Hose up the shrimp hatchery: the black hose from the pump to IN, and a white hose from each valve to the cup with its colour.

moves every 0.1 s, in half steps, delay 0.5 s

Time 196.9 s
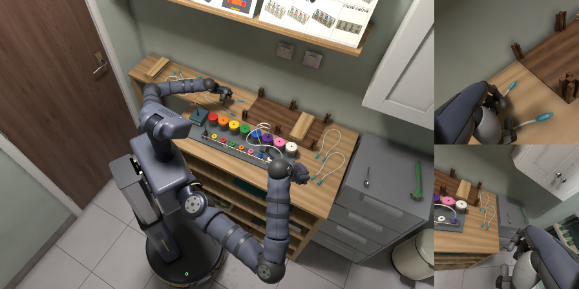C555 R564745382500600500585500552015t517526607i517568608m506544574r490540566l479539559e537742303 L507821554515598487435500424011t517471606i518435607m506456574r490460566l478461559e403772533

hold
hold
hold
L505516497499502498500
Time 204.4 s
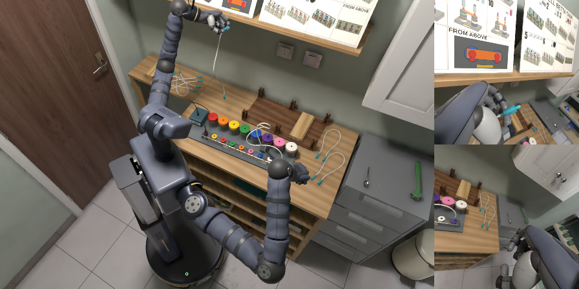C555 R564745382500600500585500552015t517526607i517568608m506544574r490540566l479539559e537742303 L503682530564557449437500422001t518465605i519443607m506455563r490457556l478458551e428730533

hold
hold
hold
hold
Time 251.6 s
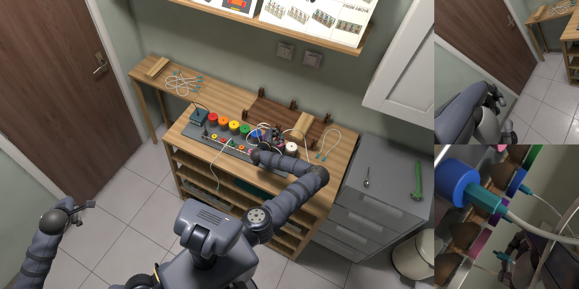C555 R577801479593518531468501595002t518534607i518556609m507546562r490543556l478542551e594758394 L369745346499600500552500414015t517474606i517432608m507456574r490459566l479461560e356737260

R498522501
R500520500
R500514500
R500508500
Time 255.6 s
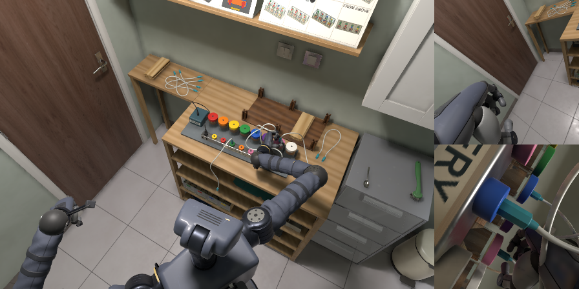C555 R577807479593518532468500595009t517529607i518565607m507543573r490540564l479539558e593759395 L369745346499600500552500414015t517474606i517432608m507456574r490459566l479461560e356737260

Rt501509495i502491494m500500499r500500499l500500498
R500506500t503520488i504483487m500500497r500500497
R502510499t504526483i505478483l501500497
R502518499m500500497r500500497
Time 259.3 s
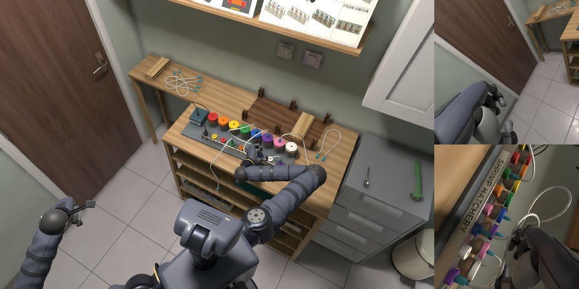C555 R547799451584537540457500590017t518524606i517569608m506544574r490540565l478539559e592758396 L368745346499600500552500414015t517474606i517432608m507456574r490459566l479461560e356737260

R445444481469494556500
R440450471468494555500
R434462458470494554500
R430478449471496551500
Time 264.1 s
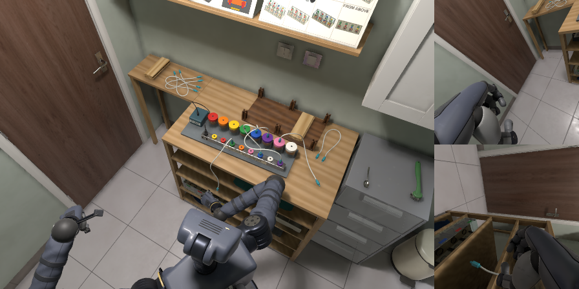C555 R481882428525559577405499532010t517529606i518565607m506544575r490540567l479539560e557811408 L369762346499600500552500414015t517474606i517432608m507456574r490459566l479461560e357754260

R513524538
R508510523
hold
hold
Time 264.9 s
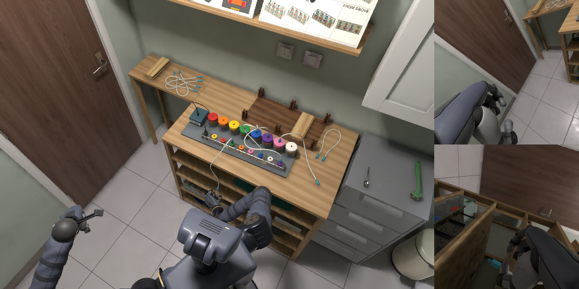C555 R485902445530538587406497534010t517529606i518565607m506544575r490540567l479539560e546822403 L369762346499600500552500414015t517474606i517432608m507456574r490459566l479461560e357754260

R514502535487498501500
R514506535489498501500
R511508533
R508508523496500500500
R506508517
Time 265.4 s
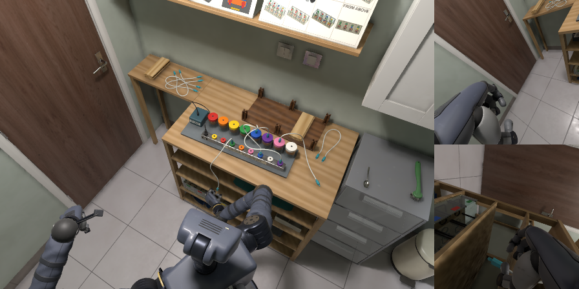C555 R486902448530542585406498534010t517529606i518565607m506544575r490540567l479539560e548819405 L369762346499600500552500414015t517474606i517432608m507456574r490459566l479461560e357754260

hold
hold
hold
R502500499
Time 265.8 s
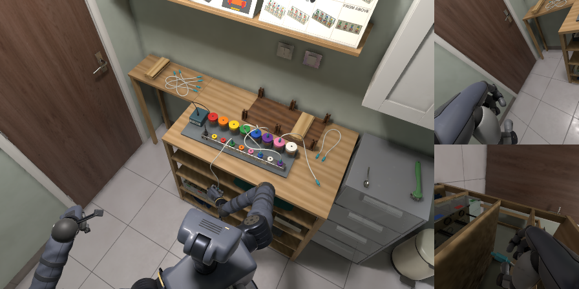C555 R489903455529548583406500533010t517529606i518565607m506544575r490540567l479539560e550817406 L369762346499600500552500414015t517474606i517432608m507456574r490459566l479461560e357754260

hold
R502500499
R502500499
hold
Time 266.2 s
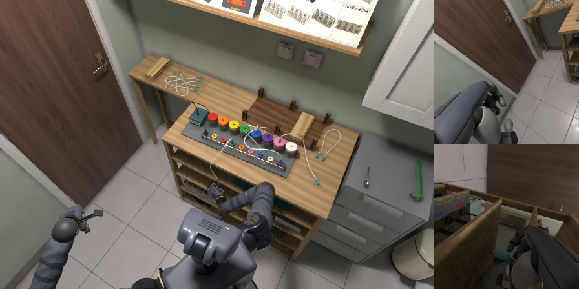C555 R490904456529548582406500533010t517529606i518565607m506544575r490540567l479539560e550817406 L369762346499600500552500414015t517474606i517432608m507456574r490459566l479461560e357754260

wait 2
R502500499t500505500i500495500
hold
Ri500495500
Rt500502500i500495500
Rt500497500i500499500
Rt501504496i501494496m500500498r500500498l500500498
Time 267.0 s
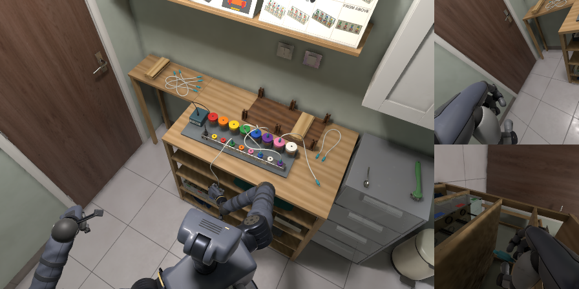C555 R490904456529548582406500533008t517530606i518564608m506544575r490540567l479539560e550817406 L369762346499600500552500414015t517474606i517432608m507456574r490459566l479461560e357754260

Rt502512493i503489493m500500497r500500497l501500497
Rt502517491i503485491m500500497r500500497
Rt502517492i503484491m500500497r500500497l501501497
Rm500500497r500500497
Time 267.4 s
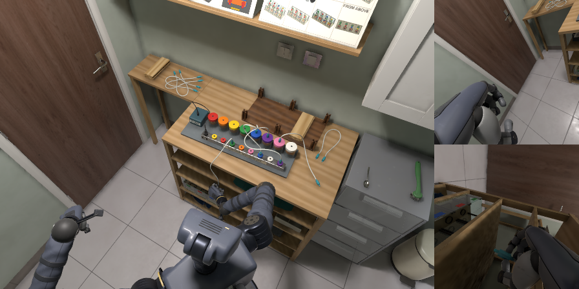C555 R490904456529548582406500533003t517533607i518559608m506543575r490540567l479539560e550817406 L369762346499600500552500414015t517474606i517432608m507456574r490459566l479461560e357754260

R498498501m500500497r500500497l500500498
Rt502517491i503484490m500500497r500500497l500500498
Rm500500497l500500498
Rm500500497r500501497l500501498
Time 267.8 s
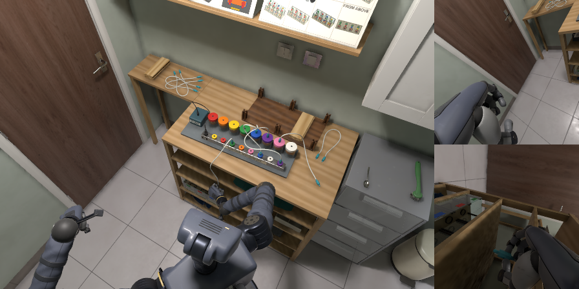C555 R490904456529548582406500533000t518535604i520557606m506544572r490540564l479539557e550817406 L369762346499600500552500414015t517474606i517432608m507456574r490459566l479461560e357754260

hold
Rt503516492m500500497l500501498
Rt502512494i501487493m500500498
Rt501504498i500495498m500500501l500500501
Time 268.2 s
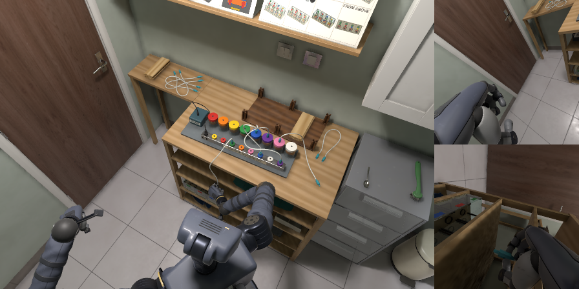C555 R490904456529548582406500533000t517536605i519557607m506544568r490540560l479540554e550817406 L369762346499600500552500414015t517474606i517432608m507456574r490459566l479461560e357754260

Rt500499500i499500500r500500501
R500498496t501498500i499502499
R498498492t500497500i500502499
R499498494t500496501i500503499
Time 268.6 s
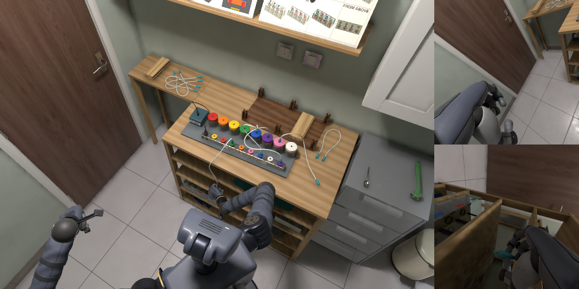C555 R490904456529548582406500533000t517536605i521557607m506544564r490541557l478541551e550817406 L369762346499600500552500414015t517474606i517432608m507456574r490459566l479461560e357754260

Rt500494501i498506500m500500504r500500502l501499502
Rt500496501m500500506r500499504l501499504
Rt500499500i498502500m500500506l500499504
Rt501501500i499500500m500500504r500499503l500499504
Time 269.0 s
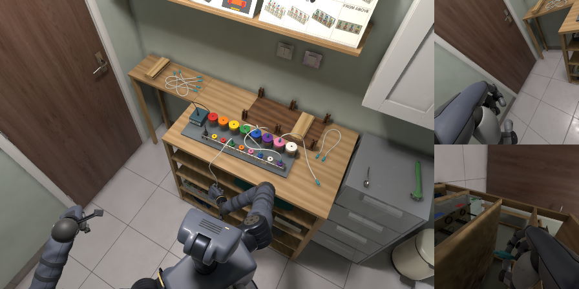C555 R490904456529548582406500533004t517533605i520560607m506544565r490541558l478541553e550817406 L369762346499600500552500414015t517474606i517432608m507456574r490459566l479461560e357754260

Rm500500503r500500502l500500502
Rr500500502l500500502
Rr500500502
hold
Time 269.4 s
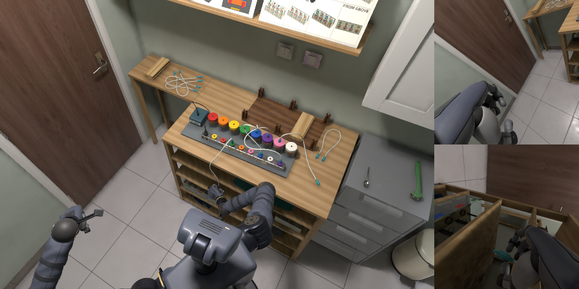C555 R490904455529548582406500533011t517528606i518565607m506544570r490540561l479540556e550817406 L369762346499600500552500414015t517474606i517432608m507456574r490459566l479461560e357754260

Rt500505500i501496500r500501501
hold
Ri500495500
Ri500496500
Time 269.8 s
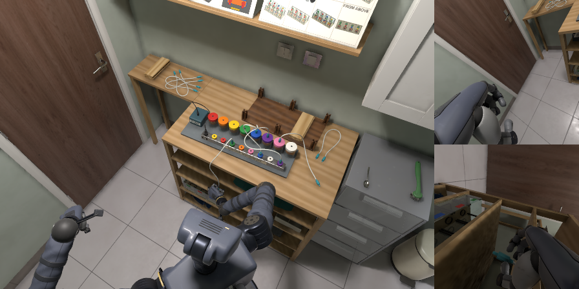C555 R490904455529548582406500533010t518529606i518565607m506544574r490540565l478539559e550817406 L369762346499600500552500414015t517474606i517432608m507456574r490459566l479461560e357754260

Rt500501500i500496500
Rt500497500i500499500
Rt501505497i501494497m500500498r500500499l501500499
Rt501511494i502490494m500500497r500500497l501500497
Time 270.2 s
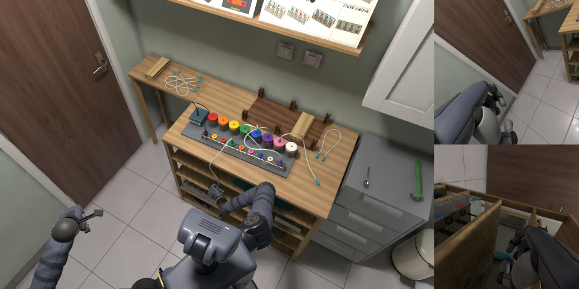C555 R490904455529548582406500533004t518533606i518561607m506544574r490540566l478539559e550817406 L369762346499600500552500414015t517474606i517432608m507456574r490459566l479461560e357754260

Rt500506497i501494497m500500497
Rt501508497i502492497m500500497r500500497l501500497
Rm500500497r499500497
Ri501492496m500500497l500500498
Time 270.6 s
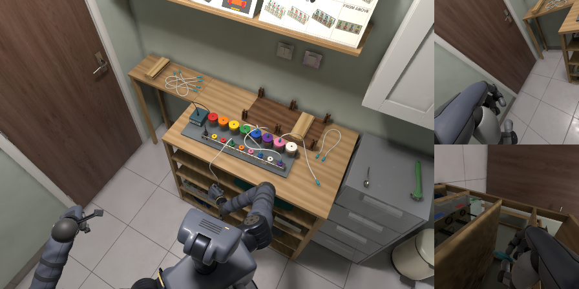C555 R490904455529548582406500533003t518533606i518558607m506544573r490540565l479539559e550817406 L369762346499600500552500414015t517474606i517432608m507456574r490459566l479461560e357754260

Rt501509496i501491495m500500497r500500497l500500498
R498496496
R492484488m500500497r500501497l500501498
R486468480503502501500e502488508
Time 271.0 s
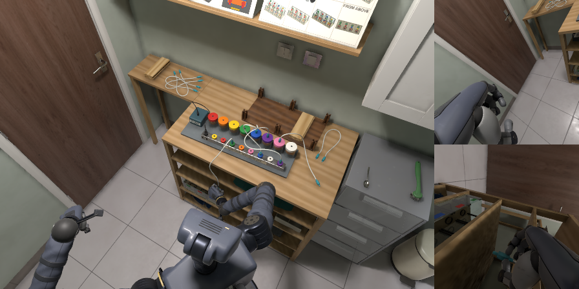C555 R490904455529548582406500533002t518534606i519558608m507544569r490540561l479539556e550817406 L369762346499600500552500414015t517474606i517432608m507456574r490459566l479461560e357754260

R477452473504502500500e499486512
R466438470506504499500m500501498r500501499l500501499e496488511
R456424472511508499500e486492509
R450416477514510498500t501511494i501490494r500501499l500501499e474494510
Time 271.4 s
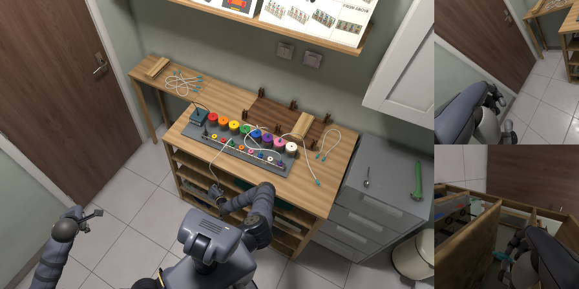C555 R489903455529548582406501533001t518534606i519557608m507544566r490540559l479539554e551817406 L369762346499600500552500414015t517474606i517432608m507456574r490459566l479461560e357754260

R446412483516512497500t501513493i501488493r499501499e461496511
R445410490516512497500t501514492i502487492r499501499e457496511
R448410493516508497500t502516491i503485490e462490513
R454408497514502498500t502515492i503486491e472482515
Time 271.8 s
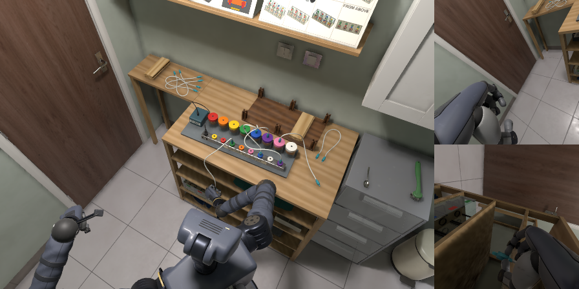C555 R482889448532544584407499536002t518534606i519557608m507545563r490542557l478541552e550814409 L369762346499600500552500414015t517474606i517432608m507456574r490459566l479461560e357755260

R462404498510494498500t502510495i502490494m500501499r500501499l500501499e488466521
R470400501507486497500t501508496i501491495
R478398504505480497500
R485398505502476499500
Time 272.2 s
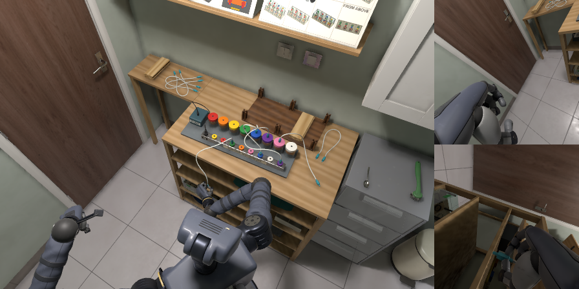C555 R473872446538535585409496542002t517534606i518557608m507545563r490542556l478542551e542812411 L368762346499600500552500414015t517474606i517432608m507456574r490459566l479461560e357754260

R492398515499478498500e542432518
R496400529497488499500t501509495l501499500e532432516
R500404542499504498500t501508496e511442515
R503410554500520500500t501510495i502490494
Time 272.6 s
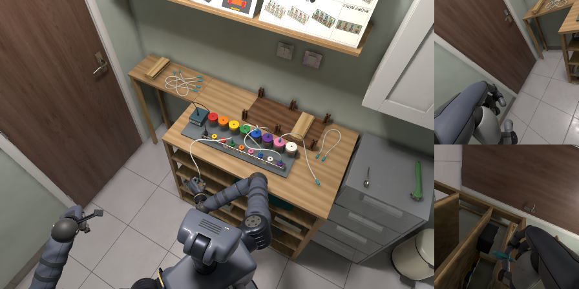C555 R464849446532528591406495534002t518534606i519557608m507546562r490543555l478543550e543804416 L368762346499600500552500414015t517474606i517432608m507456574r490459566l479461560e357754260

R506416565500534500500t501508496i501492495
R509424571502542499500
R509432571501546497500t501510495i502490494m500499501
R511438570501548497500t502512494i503488493
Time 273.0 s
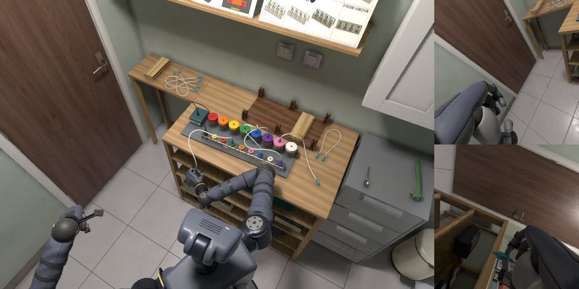C555 R463830450523529593403496525002t518534606i519557608m507546562r490543555l478542550e549791419 L369762346499600500552500414015t517474606i517432608m507456574r490459566l479461560e357754260

R511442570502550499500t502514492i503487491e434474509
R511450566502548499500t502516491i501485490e430472506
R510456559501542497500t503518489i499483488
R508464549501536497500t503518489
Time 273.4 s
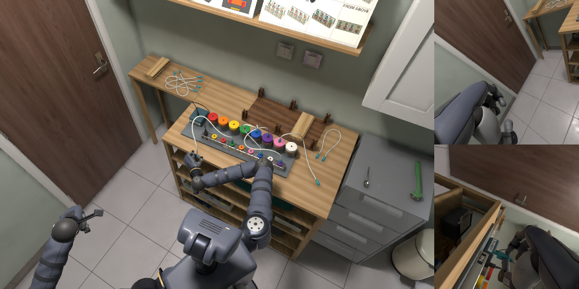C555 R465813464546528584413497548002t518534606i518557608m507546562r490543555l478542550e541785422 L369762346499600500552500414015t517474606i517432608m507456574r490459566l479461560e357754260

R507472539502530499500
R506482526502522499500
R502490514
Rt502514492i503487492m500501499
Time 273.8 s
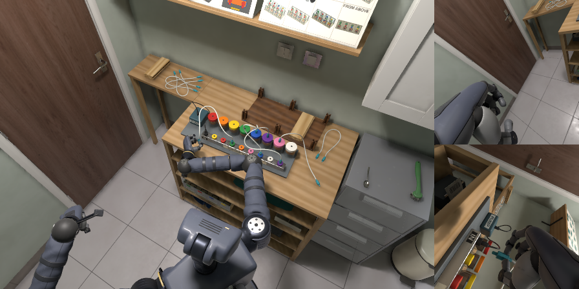C555 R468801477573527563435498576001t518534607i518557608m507545563r490543555l478542550e527780423 L368762346499600500552500414015t517474606i517432608m507456574r490459566l479461560e357755260

Rt501509495i502491495
Ri502492495
hold
Rt501508496
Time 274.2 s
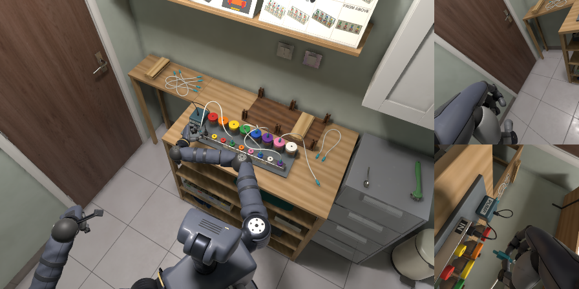C555 R470796484584526547451498587002t518534607i518557608m507545563r490543555l478542550e519778422 L368762346499600500552500414015t517474606i517432608m507456574r490459566l479461560e357754260

hold
hold
hold
hold
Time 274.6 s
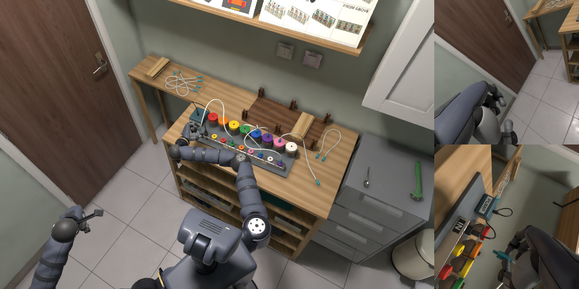C555 R470796484584526548451498587002t518534606i519557608m507546562r490543555l478542550e519778422 L369762346499600500552500414015t517474606i517432608m507456574r490459566l479461560e357754260

hold
hold
hold
hold
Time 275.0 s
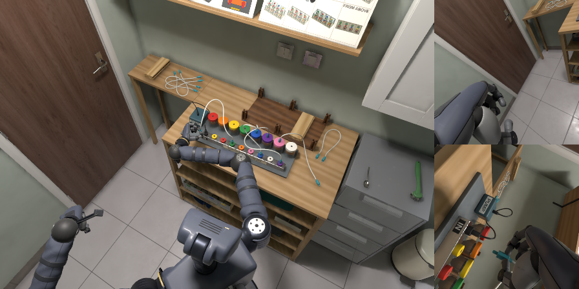C555 R470796484584526548451498587002t518534606i519557608m507546562r490543555l478542550e519778422 L369762346499600500552500414015t517474606i517432608m507456574r490459566l479461560e357754260

hold
R519500507500504500500
R539498513501510497500
R562498520500514496500
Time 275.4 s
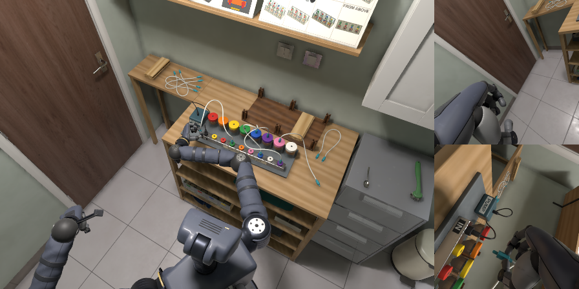C555 R470796484584526548451498587002t518534606i519557608m507546562r490543555l478542550e519778422 L369762346499600500552500414015t517474606i517432608m507456574r490459566l479461560e357754260

R577498524500516496500
R595498529500522496500
R606498532502524495500e547496502
R614502535502526495500e551490501
R615504535500526496500
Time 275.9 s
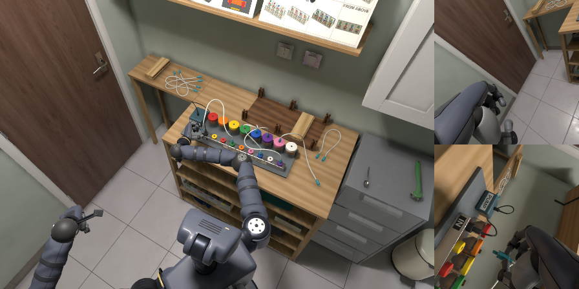C555 R478795487587525543456499590002t518534606i519557608m507546562r490543555l478542550e523778423 L368762346499600500552500414015t517474606i517432608m507456574r490459566l479461560e357754260

R614506535500528496500
R608510533500526496500
R595516529500520496500
R579520523501514497500
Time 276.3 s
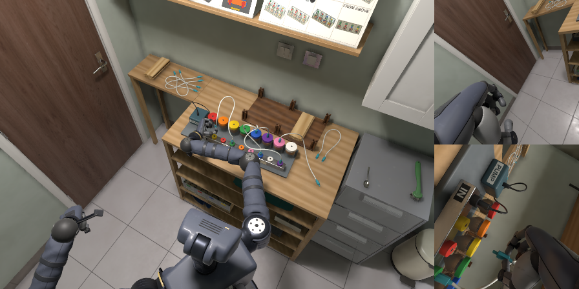C555 R500795493594521528472499596002t518534606i519557608m507546562r490543555l478542550e533777423 L369762346499600500552500414015t517474606i517432608m507456574r490459566l479461560e357754260

R559522517501510497500
R539518513
R521510508
hold
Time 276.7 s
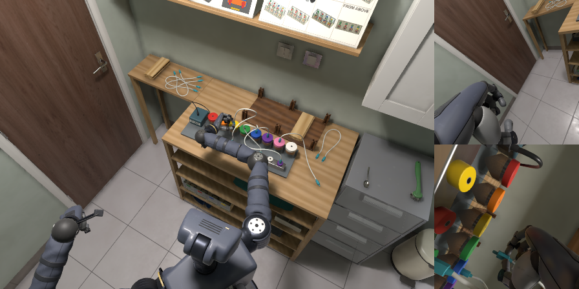C555 R523797499598518510490500600002t518534606i519557608m507546562r490543555l478542550e541778423 L369762346499600500552500414015t517474606i517432608m507456574r490459566l479461560e357754260

hold
R499500498
hold
hold
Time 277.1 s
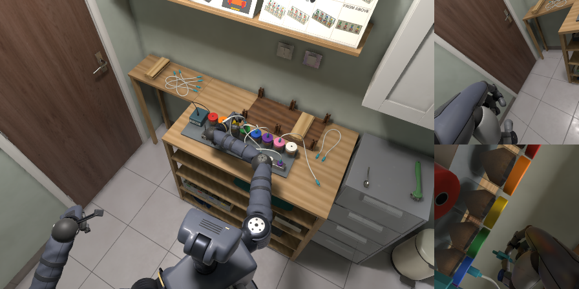C555 R532801502598517505495499600002t518534606i519557608m507546562r490543555l478542550e544780422 L369762346499600500552500414015t517474606i517432608m507456574r490459566l479461560e357754260

hold
R493508499500500504500
R488516499502500508500
R491522500
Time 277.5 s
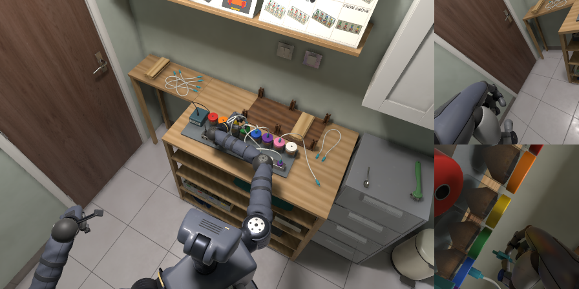C555 R532801502598517506494499600002t518534606i519557608m507546562r490543555l478542550e544780422 L369762346499600500552500414015t517474606i517432608m507456574r490459566l479461560e357754260

R498522501
R500520500
R500516500
hold
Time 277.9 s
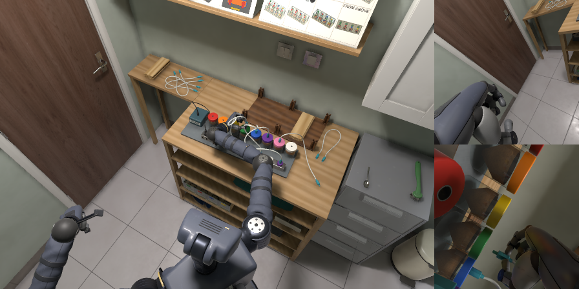C555 R531802502598519506494499600002t518534606i519557608m507546562r490543555l478542550e543781422 L369762346499600500552500414015t517474606i517432608m507456574r490459566l479461560e357754260

Rt501510495i501490494m500499501
Rt502512494i502488493r500500501
Rt503514492i503487492
Rt503516491i503485490
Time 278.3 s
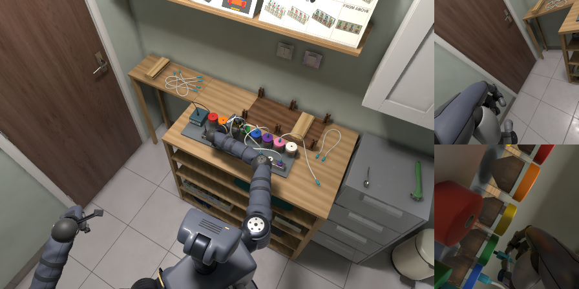C555 R530807502598520506495498600002t518534606i519557608m507546562r490543555l478542550e542783422 L369762346499600500552500414015t517474606i517432608m507456574r490459566l479461560e357754260

Rt503517490i502484489
Rt503518489i504483488
Rt503521488i504481487
R502508499t504526483i506477482
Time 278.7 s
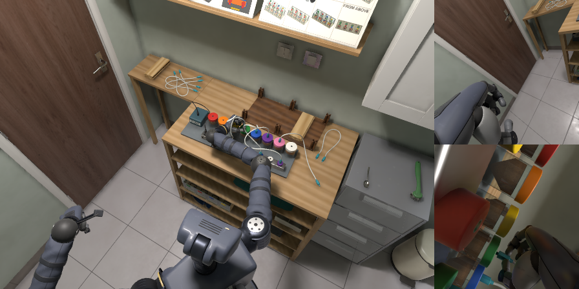C555 R530807502598520506495498600001t518535606i520557608m507545563r490543556l478542550e542783422 L369762346499600500552500414015t517474606i517432608m507456574r490459566l479461560e357754260

R503512496t504526482i506476481
R504516498t504527481i506475480
R504520500
R504522498e502502499
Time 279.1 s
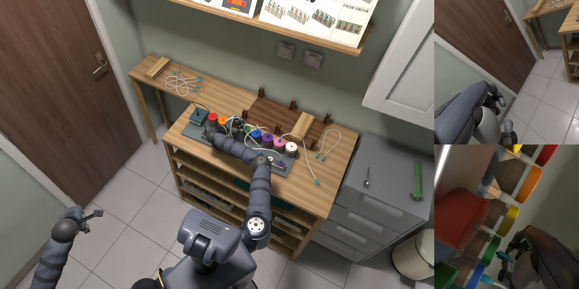C555 R530807502598520506494498600002t518534606i519557608m507545563r490543556l478542550e542783422 L368762346499600500552500414015t517474606i517432608m507456574r490459566l479461560e357754260

R504526498e502502499
R504528498
R504530498
hold
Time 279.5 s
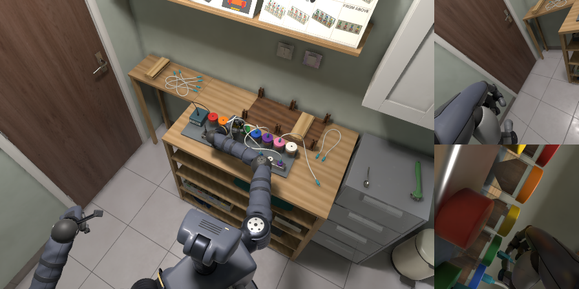C555 R531808501598521506495497600001t517536607i518558609m507545563r490543556l478542550e543784422 L368762345499600500552500414015t517474606i517432608m507456574r490459566l479461560e357754260

hold
hold
hold
R501510497497500499500t503515491i504483490
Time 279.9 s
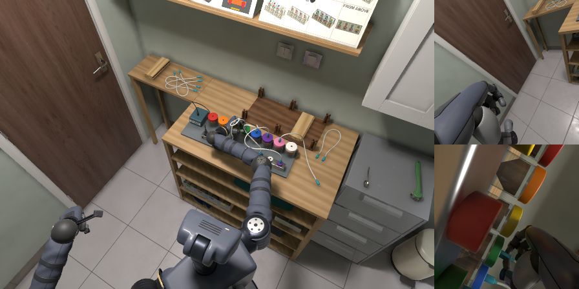C555 R531810501598521506495497600000t516537606i518559609m507545563r490543556l478542550e543784422 L368762345499600500552500414015t517474606i517432608m507456574r490459566l479461560e357754260

R499502498500500500500t500501499i500498499
R499500498t500499500i500501500
R496500497t500497500i500502500
R483496492t500496500i500503499
